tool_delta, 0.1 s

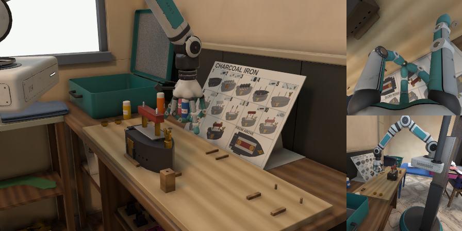R 46 337 1047, 0 100 0, 86 -1 52, 12, tips 0 -14 132, 97 -31 142, 8 11 132, -8 11 132, -98 -32 141. Base. Camera 428, 0 29 96, 100 1 0

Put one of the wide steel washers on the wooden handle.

R500495444500500500488t500503498i505499496m498498498r502498498l496499497 B500500500
